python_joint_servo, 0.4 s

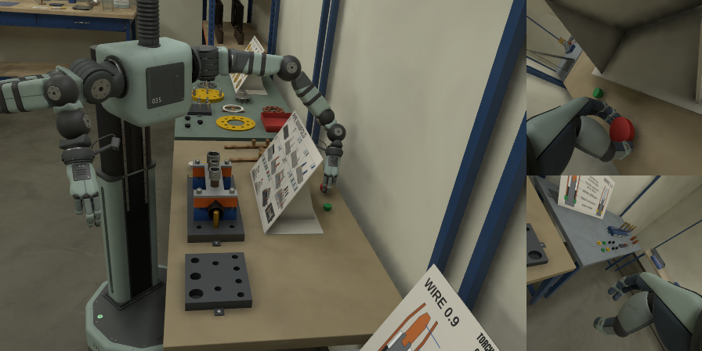R joints 170 90 26 126 84 23 -32, 408 -428 250, 0 0 -100, 90 -43 0, 40, tips 13 13 105, 20 66 106, 6 65 105, -9 34 55. L joints 95 53 15 60 -16 -42 -97, 480 456 24, -5 7 -100, -55 83 9, 35, tips 13 -14 104, 20 -62 105, 5 -62 105, -8 -34 48. Torso joints 820. Base. Camera 1191 -842 808, -54 70 -46, 76 65 8
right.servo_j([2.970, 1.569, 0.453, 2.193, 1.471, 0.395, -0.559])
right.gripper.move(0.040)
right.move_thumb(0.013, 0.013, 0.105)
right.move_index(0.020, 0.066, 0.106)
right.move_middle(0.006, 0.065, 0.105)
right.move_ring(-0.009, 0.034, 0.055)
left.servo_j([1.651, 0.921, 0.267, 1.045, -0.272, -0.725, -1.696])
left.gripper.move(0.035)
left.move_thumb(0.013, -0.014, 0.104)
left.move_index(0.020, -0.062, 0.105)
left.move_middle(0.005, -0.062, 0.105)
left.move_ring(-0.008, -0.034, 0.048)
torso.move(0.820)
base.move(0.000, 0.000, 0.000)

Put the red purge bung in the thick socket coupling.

right.servo_j([2.971, 1.571, 0.453, 2.193, 1.473, 0.395, -0.560])
left.servo_j([1.978, 0.937, 0.078, 1.228, -0.190, -0.741, -1.711])
left.gripper.move(0.020)
left.move_thumb(0.013, -0.026, 0.103)
left.move_index(0.019, -0.056, 0.104)
left.move_middle(0.005, -0.057, 0.104)
left.move_ring(-0.008, -0.035, 0.048)
